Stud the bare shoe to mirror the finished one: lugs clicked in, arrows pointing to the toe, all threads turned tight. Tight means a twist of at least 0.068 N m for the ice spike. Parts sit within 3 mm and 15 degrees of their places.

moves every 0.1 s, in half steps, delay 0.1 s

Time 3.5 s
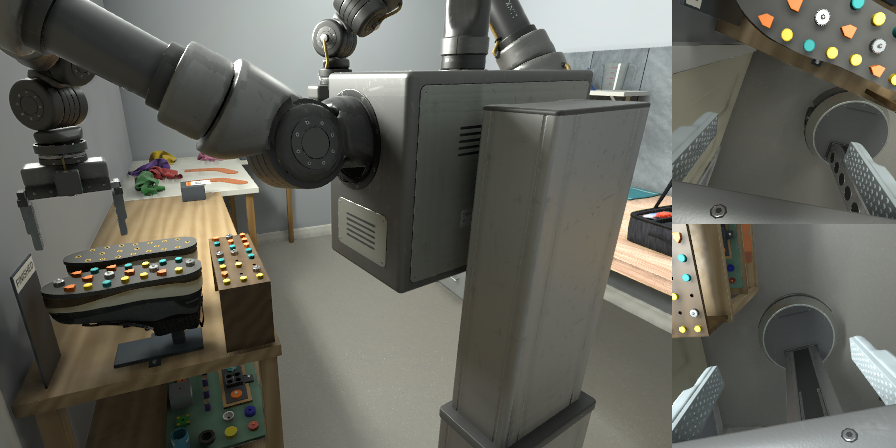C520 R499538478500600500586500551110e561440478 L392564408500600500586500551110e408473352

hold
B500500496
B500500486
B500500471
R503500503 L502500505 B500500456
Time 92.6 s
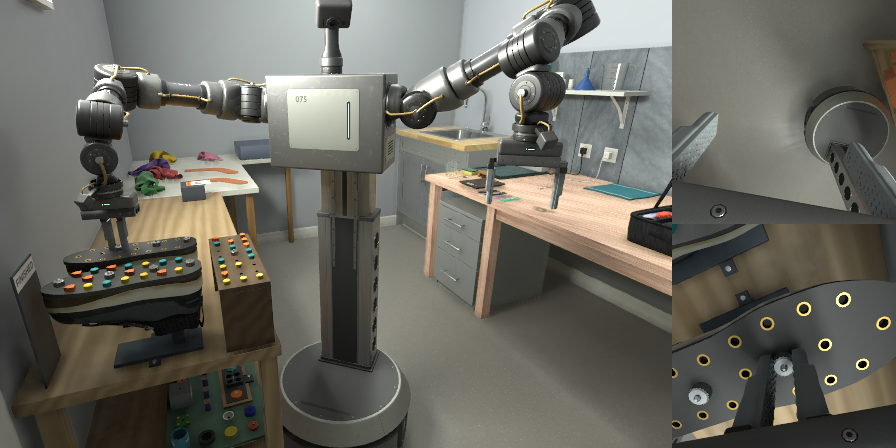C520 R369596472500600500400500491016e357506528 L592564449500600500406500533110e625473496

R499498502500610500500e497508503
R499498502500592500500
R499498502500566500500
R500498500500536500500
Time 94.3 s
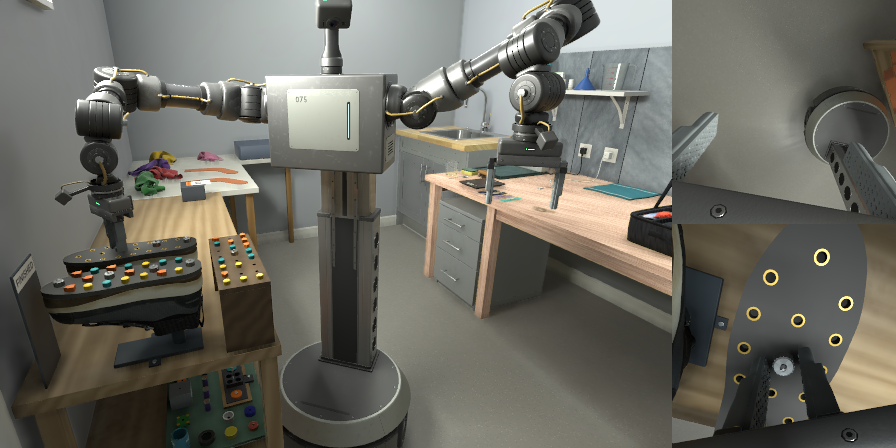C520 R369595472500600500417500556025e356508528 L592564449500600500406500533110e625473496

R502500501500386500500
R500500500500386500500
R500500500500386500500e509478495
R500500500500388500500
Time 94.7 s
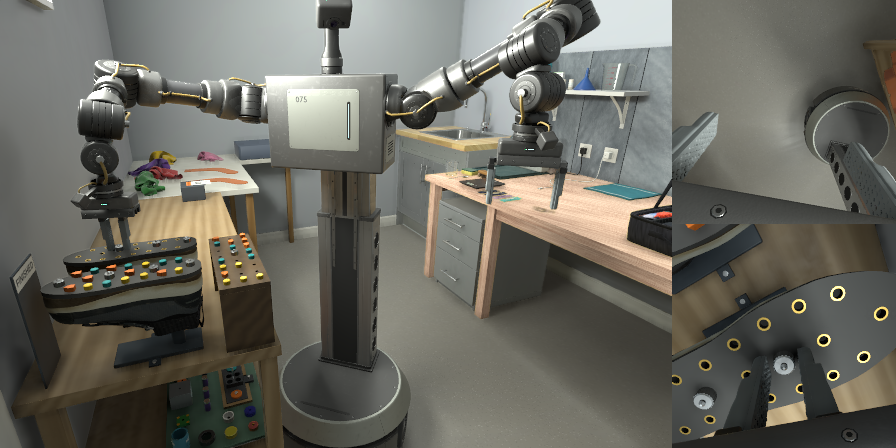C520 R370596472500600500402500480025e357504528 L592564449500600500406500533110e625473496

R500500500499388502500
R500500500499386502500e500500500
R500498500500386500500
R499500502500386500500e497506501
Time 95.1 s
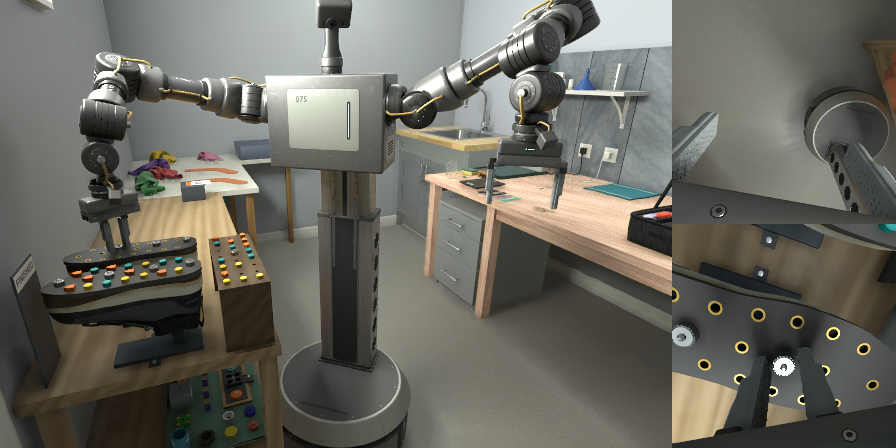C520 R370595472500600500446500416025e359501527 L592564449500600500406500533110e625473496

R498500499500386500500
R499500502500386500500e499500502
R500498500500384500500
R500500500499386502500e499498502
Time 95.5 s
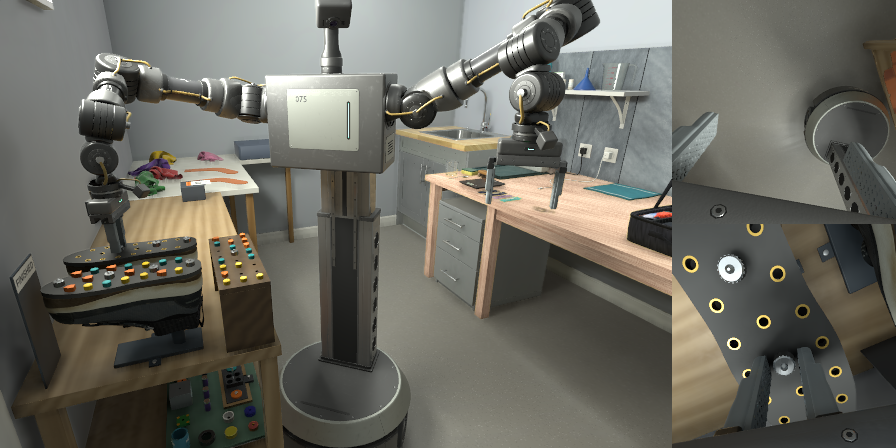C520 R369596472501600500522500402025e359501527 L592564449500600500406500533110e625473496

R500500500499386502500e497504501
R499500502500386500500
R499500502500386500500e499500502
R500500500500386500500
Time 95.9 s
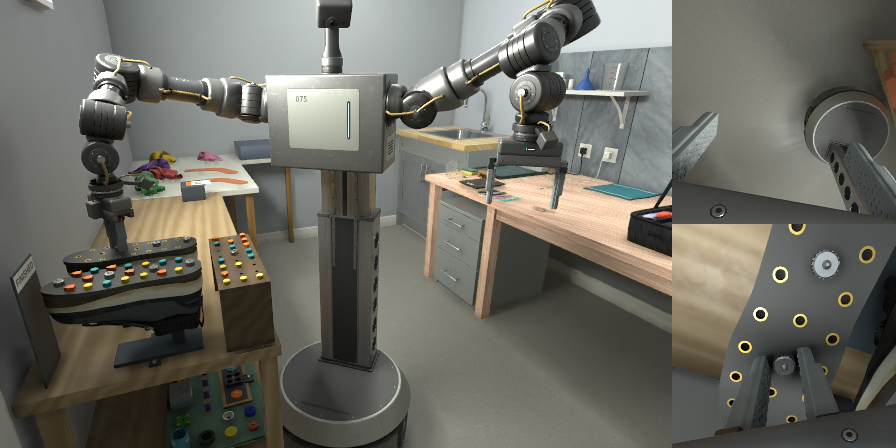C520 R369596472500600500586500448025e359501527 L592564449500600500406500533110e625473496

R500500500500386500500e499500502
R501498498500386500500e497504503
R500500500500388500500
R499502502500386500500e500500500
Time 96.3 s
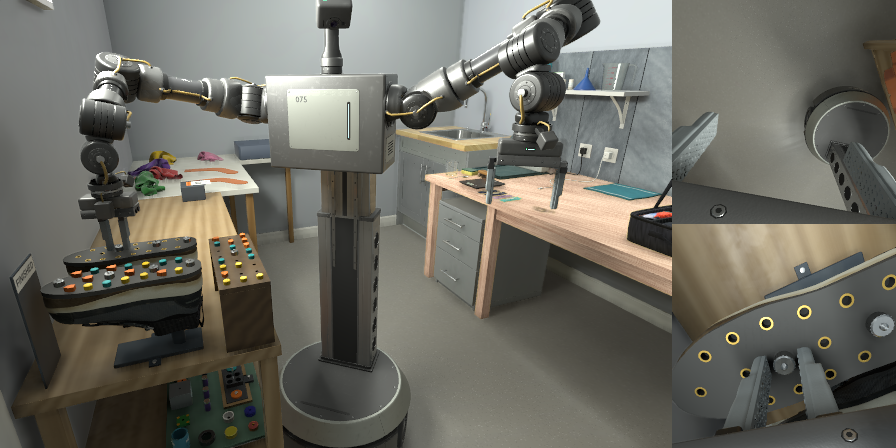C520 R370595472500600500597500525025e359501527 L592564449500600500406500533110e625473496

R500500500500386500500
R500500500500386500500e497506501
R500498500500386500500
R499500502500384500500
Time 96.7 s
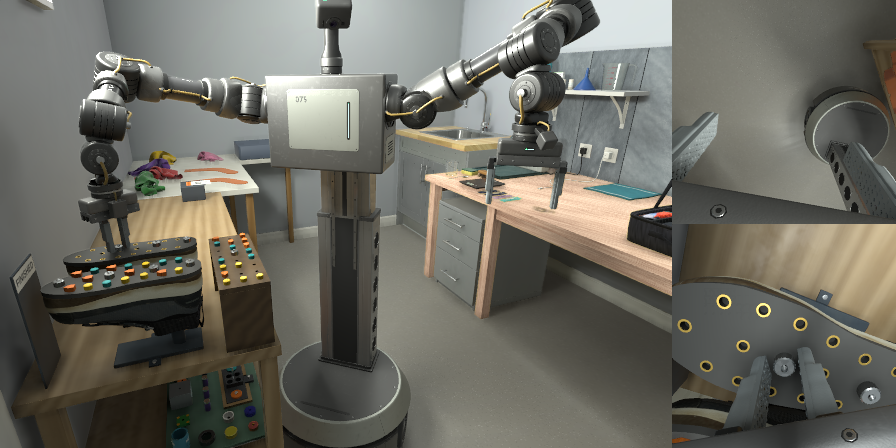C520 R369595472500600500549500587025e359501527 L592564449500600500406500533110e625473496

R500500500500390500500
R502500501500414500500
R500498500500442500483
R500498500498480499500
